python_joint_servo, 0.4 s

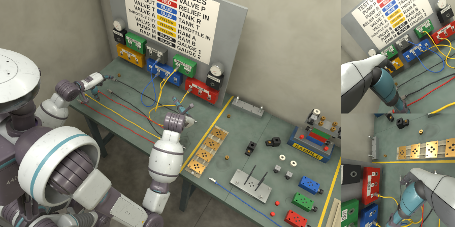R joints 26 25 -1 125 30 -84 134, 679 -244 965, 69 66 -31, 18 -56 -81, 85, tips 22 -13 152, 21 129 153, 8 54 93. L joints 12 11 -4 140 0 -69 12, 569 198 945, 43 0 -90, -90 0 -43, 85, tips 21 14 152, 21 -130 152, 9 -54 93. Torso joints 498. Base. Camera -68 -651 2067, 50 32 -80, 56 -83 2
right.servo_j([0.458, 0.440, -0.014, 2.182, 0.528, -1.460, 2.347])
right.gripper.move(0.085)
right.move_thumb(0.022, -0.013, 0.152)
right.move_index(0.021, 0.129, 0.153)
right.move_middle(0.008, 0.054, 0.093)
left.servo_j([0.214, 0.200, -0.073, 2.452, -0.003, -1.212, 0.214])
left.gripper.move(0.085)
left.move_thumb(0.021, 0.014, 0.152)
left.move_index(0.021, -0.130, 0.152)
left.move_middle(0.009, -0.054, 0.093)
torso.move(0.498)
base.move(0.000, 0.000, 0.000)

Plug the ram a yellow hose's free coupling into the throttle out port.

right.servo_j([0.463, 0.491, -0.042, 2.175, 0.539, -1.435, 2.258])
right.gripper.move(0.066)
right.move_thumb(0.022, 0.002, 0.153)
right.move_index(0.022, 0.118, 0.154)
right.move_middle(0.009, 0.055, 0.093)
left.servo_j([0.250, 0.195, -0.131, 2.450, -0.049, -1.293, 0.364])
left.gripper.move(0.060)
left.move_thumb(0.022, -0.003, 0.153)
left.move_index(0.021, -0.111, 0.154)
left.move_middle(0.009, -0.054, 0.092)
